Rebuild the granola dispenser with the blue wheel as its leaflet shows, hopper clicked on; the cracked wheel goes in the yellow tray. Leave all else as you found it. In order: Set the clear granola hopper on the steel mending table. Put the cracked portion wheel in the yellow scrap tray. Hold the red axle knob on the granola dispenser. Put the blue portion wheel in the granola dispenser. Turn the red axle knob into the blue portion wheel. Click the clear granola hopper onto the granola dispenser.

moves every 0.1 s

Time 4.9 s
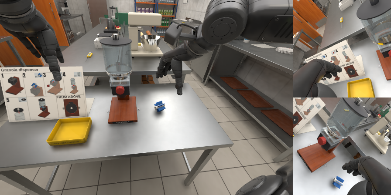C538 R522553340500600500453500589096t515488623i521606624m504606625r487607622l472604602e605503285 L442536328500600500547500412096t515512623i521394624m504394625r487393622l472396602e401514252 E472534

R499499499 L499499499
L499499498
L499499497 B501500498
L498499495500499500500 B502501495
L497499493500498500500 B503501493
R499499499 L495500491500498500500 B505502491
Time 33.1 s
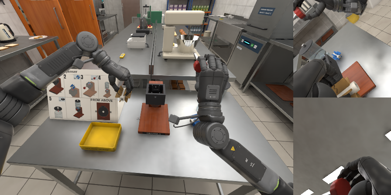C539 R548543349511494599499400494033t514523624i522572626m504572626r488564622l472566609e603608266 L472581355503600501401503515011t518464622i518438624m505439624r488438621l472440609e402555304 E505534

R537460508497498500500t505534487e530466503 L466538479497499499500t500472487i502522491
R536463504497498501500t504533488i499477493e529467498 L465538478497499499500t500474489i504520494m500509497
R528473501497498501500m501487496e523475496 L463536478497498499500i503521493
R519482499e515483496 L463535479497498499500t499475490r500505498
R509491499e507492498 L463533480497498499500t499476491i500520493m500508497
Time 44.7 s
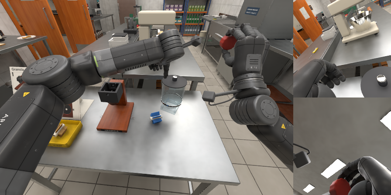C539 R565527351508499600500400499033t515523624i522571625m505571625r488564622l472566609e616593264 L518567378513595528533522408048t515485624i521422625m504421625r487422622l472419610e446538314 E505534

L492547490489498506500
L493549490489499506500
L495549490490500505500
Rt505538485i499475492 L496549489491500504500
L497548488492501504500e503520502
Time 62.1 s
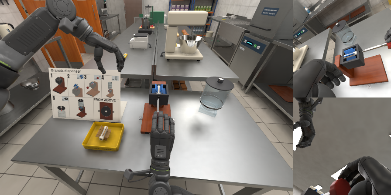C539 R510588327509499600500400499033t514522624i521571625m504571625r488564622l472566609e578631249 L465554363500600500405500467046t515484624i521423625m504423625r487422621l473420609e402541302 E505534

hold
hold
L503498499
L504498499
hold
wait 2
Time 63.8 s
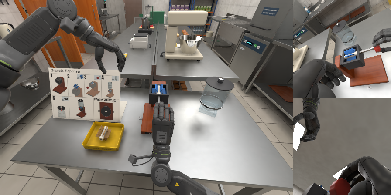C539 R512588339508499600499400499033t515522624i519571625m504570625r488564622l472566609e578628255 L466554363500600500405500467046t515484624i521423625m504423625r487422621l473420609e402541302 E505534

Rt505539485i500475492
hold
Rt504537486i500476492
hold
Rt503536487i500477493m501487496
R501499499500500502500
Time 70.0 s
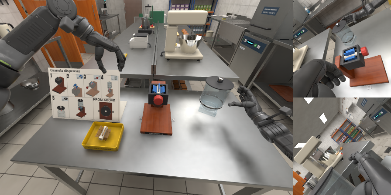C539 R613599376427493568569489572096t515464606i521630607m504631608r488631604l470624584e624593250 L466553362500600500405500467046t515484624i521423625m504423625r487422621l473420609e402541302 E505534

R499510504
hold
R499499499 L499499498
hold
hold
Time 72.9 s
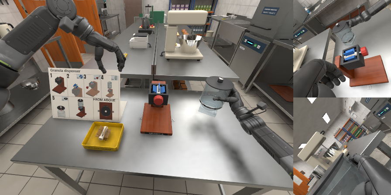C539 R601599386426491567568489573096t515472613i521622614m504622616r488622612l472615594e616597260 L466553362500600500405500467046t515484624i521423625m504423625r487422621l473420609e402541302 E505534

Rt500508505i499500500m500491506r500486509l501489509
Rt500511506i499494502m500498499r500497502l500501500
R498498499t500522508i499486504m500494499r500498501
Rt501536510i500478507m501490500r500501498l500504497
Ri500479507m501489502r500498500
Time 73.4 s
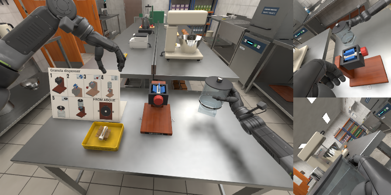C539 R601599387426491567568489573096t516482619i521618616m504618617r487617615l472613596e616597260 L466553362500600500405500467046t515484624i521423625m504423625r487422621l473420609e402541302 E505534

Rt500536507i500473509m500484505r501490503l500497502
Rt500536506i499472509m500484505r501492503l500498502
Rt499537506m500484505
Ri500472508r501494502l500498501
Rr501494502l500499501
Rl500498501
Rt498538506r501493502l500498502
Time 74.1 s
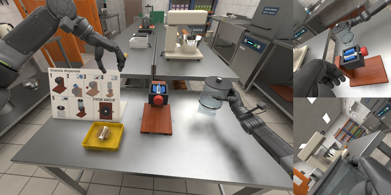C539 R601599387427491567568489573096t517481619i521616618m504616619r488614617l472610598e616598260 L466553362500600500405500467046t515484624i521423625m504423625r487422621l473420609e402541302 E505534

hold
hold
Rt498521506i500487505m500493502r500497501
R500499498t500501500i500501500m500501500r500501500l500502499
Rt498500500i500501499m500501499r500501499
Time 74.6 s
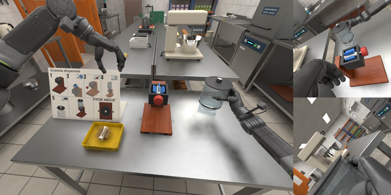C539 R601599386426491567568489573096t516479619i521617617m504617619r488615617l472609599e616597260 L466553362500600500405500467046t515484624i521423625m504423625r487422621l473420609e402541302 E505534

R500499498t500499499i500501498m500502498r500502499l500502498
Rt501498499i500502498m500502498r500502498l500503498
R501499497t500498498i500502498m500502498r500503498l500504497
R501498497t501491493i500508494m500508494r500509493l499510492
R501498498t498492494i500506495m500507495r500509494l498512489
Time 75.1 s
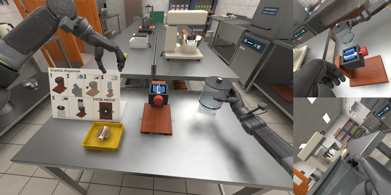C539 R601599386426491567568488573096t517473615i521623612m504623614r488621612l472615594e617597260 L466553362500600500405500467046t515484624i521423625m504423625r487422621l473420609e402541302 E505534

Rt498494495r500507495
Rt498496497l499505495
Rr500502499
hold
hold
R497499499501499500500t500496495i500504496m500505496r500504496l499503496
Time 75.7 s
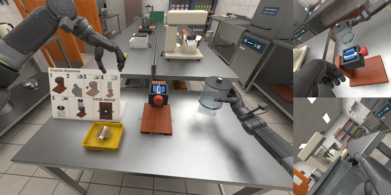C539 R602599386426491567568488573096t515468611i521625610m504626612r487627608l471622588e617597260 L466553362500600500405500467046t515484624i521423625m504423625r487422621l473420609e402541302 E505534

R495499500501498499500i500504497
R494499501500498499500l499503496
R494498501500498500500m500501499
hold
hold
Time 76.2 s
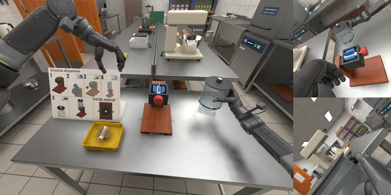C539 R599599386424491565565488575096t515464606i521629607m504631608r487631604l470623586e616596261 L466553362500600500405500467046t515484624i521423625m504423625r487422621l473420609e402541302 E505534

hold
R500498499t500503503i500497502m500497502r500497503l501497504
R500498500500499499500t500508508i500492507m500491507r500492507l502492509
Rt500512510i500488510m500488510r500488510l502488511
R500498499t500510508i500489509m500488509r500488509l501488510
Rt500505504i500494504m500488508r500488508l500492507
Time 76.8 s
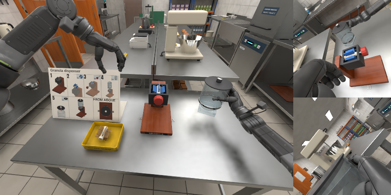C539 R600599387424492564565487575096t515472614i521621615m504620617r487620614l472611598e617596261 L466553362500600500405500467046t515484624i521423625m504423625r487422621l473420609e402541302 E505534

Rt500502501i500497501m500500499r500496502l499503498
Rt499502500i500498500m500503497
Rt498503501i500496502m500500498r500499500l500501499
Rt500503501i500494503m500497501r500501500l500500499
Rt500504502m500495502
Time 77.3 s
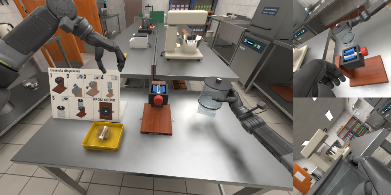C539 R599599387424492564565487575096t514475615i522618617m504618617r487615616l472611598e617596261 L466553362500600500405500467046t515484624i521423625m504423625r487422621l473420609e402541302 E505534

Rt501505503i499493504m500496503r500501500l500499501
Rt500506503i499492504m500496502r500499501
Rt500507503i499491504m500496502r500498501
Rt500510503i500490504m500495502r500498501
Rt500510504i500489505m500494503r500498501
Rt499511504i500488505r500498501l500496503
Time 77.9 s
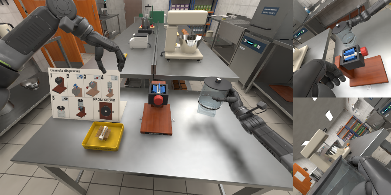C539 R599599386424492564565487575096t515478617i522616618m504616620r488614617l472610598e617596261 L466553362500600500405500467046t515484624i521423625m504423625r487422621l473420609e402541302 E505534

Rt499511504i499487505
Rt499513504r500498501
Rt499515505i499487505m500494501l500498501
R498498499500500500500
Rt499517505i500486505r500497501
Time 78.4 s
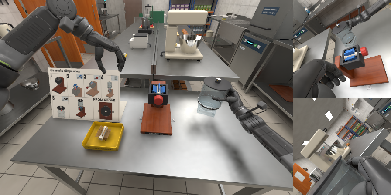C539 R599599386424492564565487575096t515478618i521615619m504614621r487613618l472605601e617596261 L466553362500600500405500467046t515484624i521423625m504423625r487422621l473420609e402541302 E505534

Rt499518505m500494501
R500498499t499519505i500485505l500501500
R500496499t499520505m500493501
R500492499t499521506i499484506r500497501
R500488499t500522506i500483506m501492502l500498501
R500484499
R499482499t503524506i500483505r501496502
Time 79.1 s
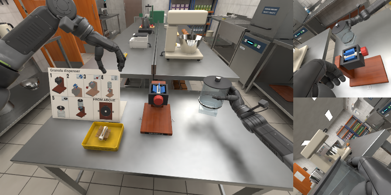C539 R599596386424492564565488575096t512478618i521615619m504614621r487613618l472606601e618594260 L466553362500600500405500468046t515484624i521423625m504423625r487422621l473420609e402541302 E505534

R499484499t503526507m501492502l499500500
hold
Rt503528507i500482506m501491502r500494502
hold
Rt504531507i500481506l500499501
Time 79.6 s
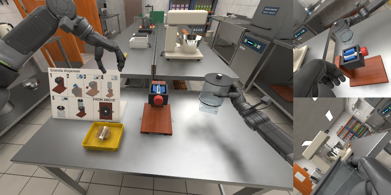C539 R599593386424492564565488575096t513478618i521614620m504614621r487612619l472606601e619593260 L466553362500600500405500467046t515484624i521423625m504423625r487422621l473420609e402541302 E505534

hold
Rt503533507i499480506r501494502
R499497498
R499496498t502535507i500478506m500490502r501493502
hold
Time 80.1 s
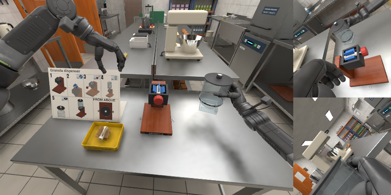C539 R600593386424492564565488575096t514479618i521615619m503614621r487612619l472606601e619593260 L466553362500600500405500467046t515484624i521423625m504423625r487422621l473420609e402541302 E505534

Rt502537507i500477506m501489502
hold
Rt502539507l500498501
R498496499t503540506i500476506
R497489498t503541506r501493502
R493481498t503542506i500475506m501488501r501492503
R484471497501501501500t502543506i500474507m501487502
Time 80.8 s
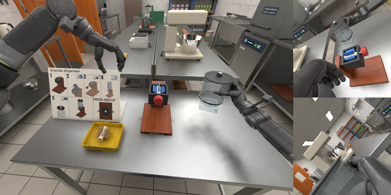C539 R598589386424492564565488575096t516479619i521615619m503614621r487612619l472605602e620592260 L466553362500600500405500467046t515484624i521423625m504423625r487422621l473420609e401541302 E505534

R473466495502502501500
R465462494502502501500t501544505i500472506r501490503
R464462494502502501500
R464461493
R464461493501501500500t500543505i500473507r501489503l500498501e486509510
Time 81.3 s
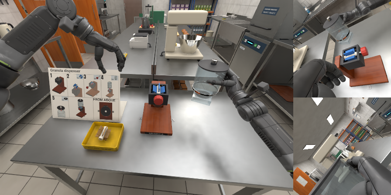C539 R583571384426489567567487573096t516480619i521615619m503614621r487612619l472605602e614600260 L466553362500600500405500467046t515484624i521423625m504423625r487422621l473420609e402541302 E505534

R465460493e489503513
R466460492501499500500e489499515
R465462492500497500500t499542505i500472507e491496517
R465461492499496500500e492491519
R464463492499496500500e493488520
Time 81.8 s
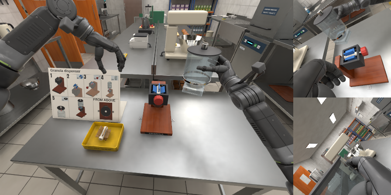C539 R564552381424490565566487574096t515480619i521615619m503614621r487612619l472605602e609599268 L466554362500600500405500467046t515484624i521423625m504423625r487422621l473420609e402541302 E505534

R464463491499495499500
R462467491499493500500t498542505l499498501
R461468491499492500500
R458472492499491500500
R456474492499490501500
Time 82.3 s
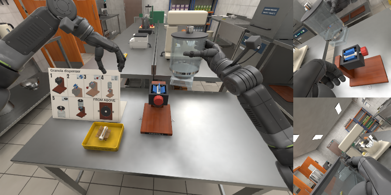C539 R544536376417492555556489582096t514480619i521614619m503614621r487612619l471605602e605591279 L466554362500600500405500467046t515484624i521423625m504423625r487422621l473420609e402541302 E505534

R455481493498490502500
R454486493499489502500e484489519
R456494494500489502500t499541505r501488503l500497502e484493515
R462502495500490502500
R476509497500494501500
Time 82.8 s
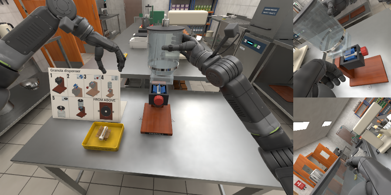C539 R521531373408490539539492592096t514480619i521614619m503614621r487612619l471605602e597587287 L466554362500600500405500467046t515484624i521423625m504423625r487422621l473420609e402541302 E505534

R490512498500497501500
R498508498t498540506l500496502
hold
hold
hold
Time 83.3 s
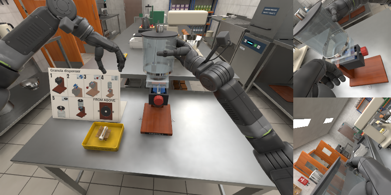C539 R518535373407490536537493593096t513478619i521613620m503613621r487611619l471604602e595590287 L466554362500600500405500467046t515484624i521423625m504423625r487422621l473420609e402541302 E505534

hold
Rt500541506i500475506m501489501r501490503
R501498499
R502499499
Rt501540507l499497502
hold
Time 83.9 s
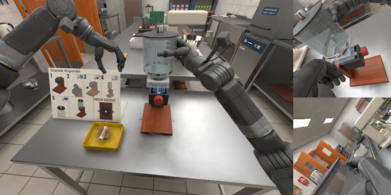C539 R518535373407490536537493593096t512478619i521613620m503613621r487611619l471604602e596590287 L466554362500600500405500467046t515484624i521423625m504423625r487422621l473420609e402541302 E505534

R501498498
Rt502540507i500476506r500489503l500495503
hold
R499500498499500499500
R498504498498499498500t502540507l500498501
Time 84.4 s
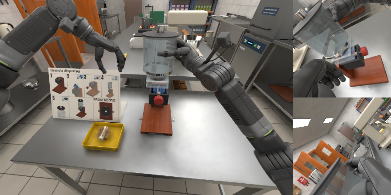C539 R518536373407491536537493593096t514478619i521613620m503612621r487610620l471603603e596590287 L466554362500600500405500467046t515484624i521423625m504423625r487422621l473420609e402541302 E505534

R498508498498499497500
R499511499499499498500
R499511499
R500509499
R501504498t499540507r501490503
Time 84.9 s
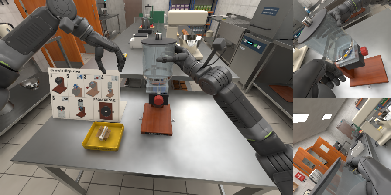C539 R517542373407494535535494593096t515478619i521613620m503612621r487610620l471603603e597591285 L466554362500600500405500467046t515484624i521423625m504423625r487422621l473420609e402541302 E505534

R503501498
R505499497
R505498495r501489503l500498501
R505498493
R504499492502500501500t498540507i501476506
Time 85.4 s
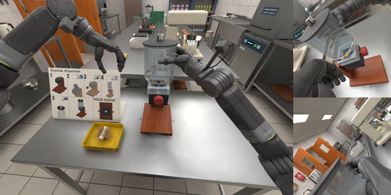C539 R519542372407494535536493593096t515478619i521613620m504612621r487610620l471603603e599592284 L466554362500600500405500467046t515484624i521423625m504423625r487422621l473420609e402541302 E505534

R504500491503500502500
R505502491504500503500
R504503493503500504500
R501503495502499503500
R499501497502499502500
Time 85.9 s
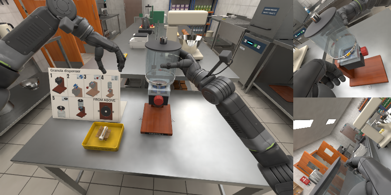C539 R521544369407488535536489593096t513478618i522613620m504612621r488610620l471603603e598597280 L466554362500600500405500467046t515484624i521423625m504423625r487422621l473420609e402541302 E505534

hold
R500501499499500501500
Rt500540506i499477505r500488503l499497502
hold
R500500499 L501497499t500503500i500497500m500497500r500497500l500497500
R500499499499500500500e502496501 L504491500502500500500t500509500i500491500m500491500r500491500l500491500
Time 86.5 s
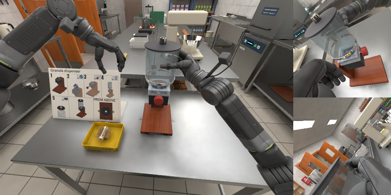C539 R521544369407487534536488593096t515478619i522613620m504612621r488610620l472604603e598598280 L466554362500600500405500467047t515484624i521423625m504422625r487422621l473420609e402541302 E505534

R499499500498500499500 L508482501503500500500t500511500i500488500m500488500r500488500l500489499
L514471503505500500500t500509500m500491500l500492499
R501499499 L520462504506500500500
L526457505507500499500
L531456505507500499500
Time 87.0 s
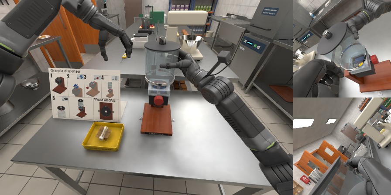C539 R520544369407489534536489593096t515479619i522614620m504613620r488611620l471604603e599596281 L474539365501600509405504468070t515495624i521411625m504411625r487410621l472408608e411533305 E505534

L535459505508500499500
L539463504508500500500
Rt498538506i500476506m500489502r500486504l500496502 L544468504509500501500
L548474504509500502500e541477499
L551483504510501505500e545479498
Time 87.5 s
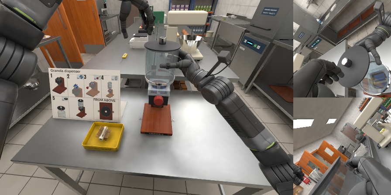C539 R520544369407489534536489593096t515479619i522613620m504613621r488611620l472603603e599596280 L495521369500597522405507469070t515496624i521411625m504411625r487410621l472408608e430520306 E505534

Rr500485504l499494503 L552492503510501507500e546484497
L545506502509501508500
L533517501508501507500
L517521500505501504500
L505518499
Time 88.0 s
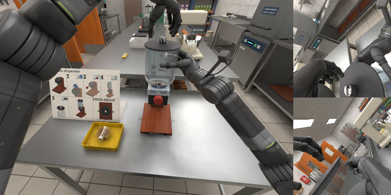C539 R520544369407489535536489593096t516478619i522613620m504613621r488610620l471603603e598596281 L515524371489593536404500471070t515496624i521411625m504411625r487410621l472408608e445517306 E505534

L499513499
L498511498
R499500498 L499510498
R499501498 L499510499
R499502499 L499512500
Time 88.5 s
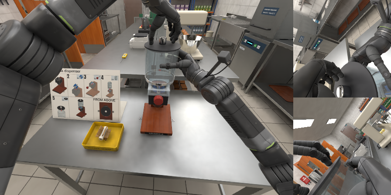C539 R520544369407489535536488593096t515479619i522613620m504613621r488610620l471603603e599597281 L515529370490592537404501471071t514496624i520411625m504411625r487410621l472408608e442521308 E505534

R499503500499500501500 L499515501
Rt497538506r501485504l501494503
L500512502t503499501i503499501
R501500499 L500507503t504499501
R501498499 L500500503t505499501
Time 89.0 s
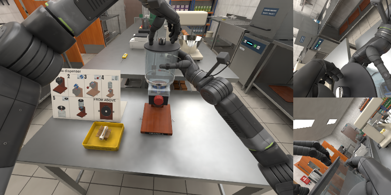C539 R520545370407489535536488593096t515479619i523613620m505613621r488611620l472603603e599597281 L515529371491592537404502471070t513496624i519412625m504411625r487410621l472408608e442521309 E505534

R501497499 L500492502t504498500i504498501
R501495499 L500484500i503498500
R501494499i499478506r500487503l499494503 L500479497t499500500i501499500
R501493498r500489503 L500482496t498501500i499500500
L499490498
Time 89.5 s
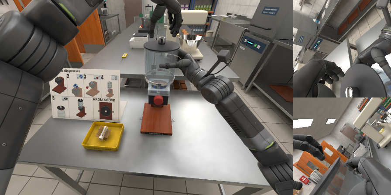C539 R520544369407489535536489593096t513478619i521612620m504612621r487610621l471603603e598597281 L515523371490593536404501471070t516495625i522410626m504411625r487410621l472408608e446517306 E505534

Li499501500
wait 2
Rt501538506r501488503l501494503
hold
L498499499
Rt502538506m500490501
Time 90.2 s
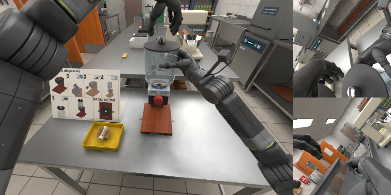C539 R520544369407489535536490593096t512478619i521613620m504612621r487610621l471603603e598597281 L515522371489593536404500471070t515495625i521411626m504411625r487410621l472408608e447517306 E505534

hold
hold
R501496499t505530507i500484505m500493502r501490503l501496502 L495498493e492497499
R501497499t500509503i500495502m500497500r500497501l500498501 L490496487
Rt499500500i500501500m500501500r500501500l500501500 L483494481
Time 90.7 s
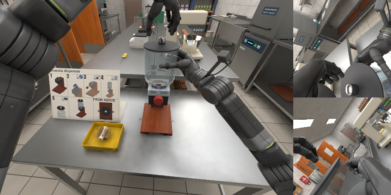C539 R520544369407489535536489593096t513478619i521613620m503613621r487611620l471604603e598597281 L512521368489593536404500471070t515495625i521411626m504411625r487410621l472408608e443516305 E505534

R501498499t499499499i500501499m500501499r500501499l500502499 L479494477
Rt500498498i500501498m500502498r500502499l501500500 L476494475
R500500499t500498498i500502498m500503498r500502498l500503498 L475495474
Rt500495496i500506496m500506496r500507495l500505497 L475497474
R500501499t501492494i500511493m500512492r501509493l499514488 L475498475
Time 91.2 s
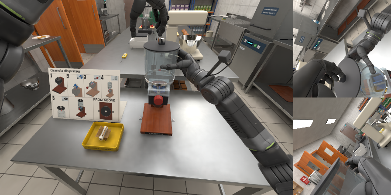C539 R520544369407488535536490593096t513473615i521618617m503618617r487616617l471607600e598597281 L500519355490592537404501471070t515495625i521411626m504411625r487410621l472408608e426517304 E505534

R505501497t500490491i500513489m501513490r501512491l498517485 L475499475e471500491
R512501494t502493493i500509492m501510492l499513488 L476499476
R521501490r500508493l499508492 L481499480
R528502488m500501499r500505495 L487499486
R531502488m500500501 L494499493
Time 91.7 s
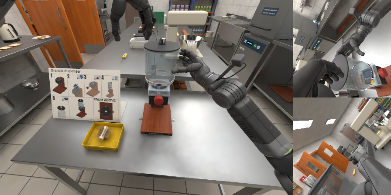C539 R530546365407488535536490593096t515464607i521629608m504630608r488629606l470623586e606596275 L490519346490593536404501471070t515495625i521411626m504411625r487410621l472408608e414518300 E505534

R532502488
R531502488e530485476
R529502488e528483476
R522502490
R515500492
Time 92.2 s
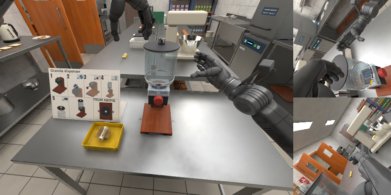C539 R545547360407488535536490593096t515464607i521629608m504629609r488630605l470623586e619589263 L490519346490593536404500471070t515495625i521411626m504411625r487410621l472408608e413518300 E505534

R507500496
hold
hold
hold
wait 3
R498499499
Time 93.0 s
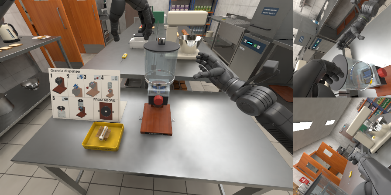C539 R546547360407488535536490593096t515464607i521629608m504629609r488630605l470623586e621588261 L490519346489593536404500471070t515495625i521411626m504411625r487410621l472408608e413518300 E505534

R497499499
hold
hold
hold
hold
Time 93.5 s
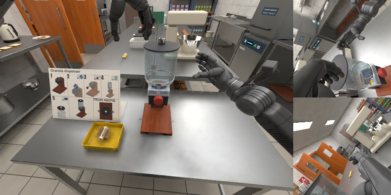C539 R545547360407488535536490593096t515464607i521629608m504629609r488630605l470623586e621588262 L490519346489593536404500471070t515495625i521411626m504411625r487410621l472408608e413518300 E505534

hold
hold
hold
hold
hold
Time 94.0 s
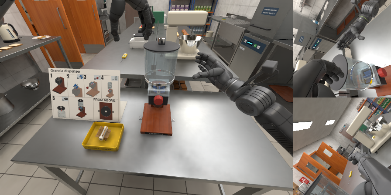C539 R545547360407488535536490593096t515464607i521629608m504629609r488630605l470623586e621588262 L490519346489593536404500471070t515495625i521411626m504411625r487410621l472408608e413518300 E505534

done
